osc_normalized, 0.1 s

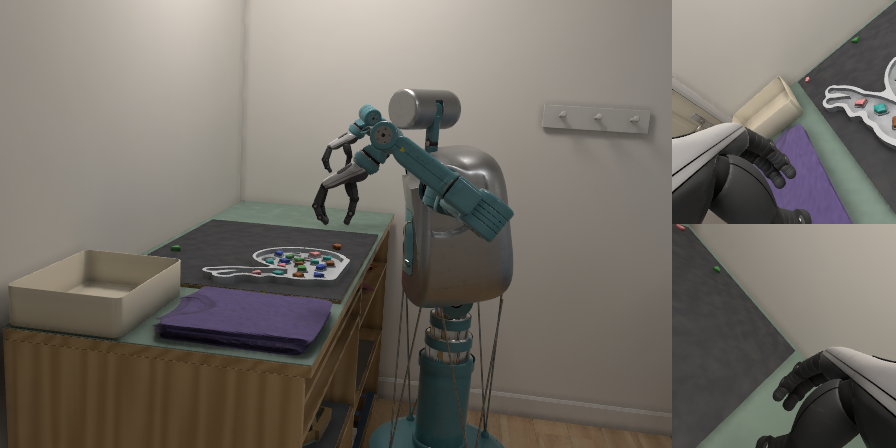R 370 -440 1081, 0 0 -100, 100 0 0, 38, tips 15 20 124, 24 73 125, 7 73 125. L 369 441 1080, 0 0 -100, -100 0 0, 34, tips 15 -23 124, 24 -71 125, 6 -71 125. Base. Camera 379 2039 1406, -1 -98 -21, -100 -1 5

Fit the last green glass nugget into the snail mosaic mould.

[0.000, 0.000, 0.000, 0.000, 0.000, 0.000, 0.22, 0.000, 0.000, 0.000, 0.000, 0.000, 0.000, 0.000, 0.000, 0.000, 0.000, 0.000, 0.000, 0.000, 0.000, 0.000, 0.30, 0.000, 0.000, 0.000, 0.000, 0.000, 0.000, 0.000, 0.000, 0.000, 0.000, 0.004, -0.005]
